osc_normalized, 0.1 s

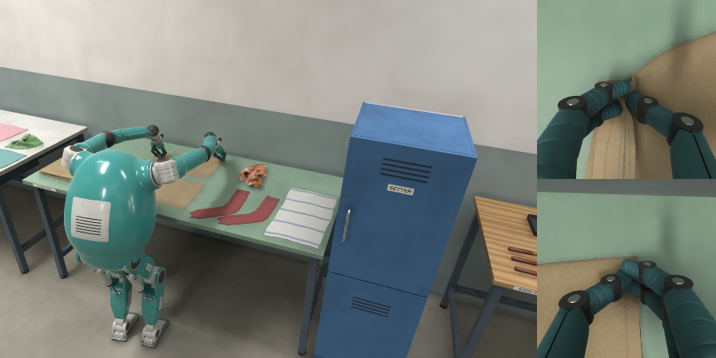R 799 -282 823, 50 -14 -85, -11 -99 10, 0, tips 0 -3 146, 12 3 148, -12 4 147. L 739 117 819, 38 4 -93, -10 -99 -8, 0, tips 0 7 144, 12 -4 147, -12 -11 142. Base. Camera -1410 -966 2030, 85 14 -51, 19 -98 5

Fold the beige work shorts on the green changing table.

[0.000, 0.000, 0.000, 0.000, 0.000, 0.000, 1.00, 0.000, 0.021, -0.019, 0.000, -0.020, -0.014, 0.000, -0.019, -0.013, 0.000, 0.000, 0.000, 0.000, 0.000, 0.000, 1.00, 0.000, 0.000, 0.000, 0.000, 0.000, 0.000, 0.000, 0.000, 0.000, 0.000, 0.000, 0.000]
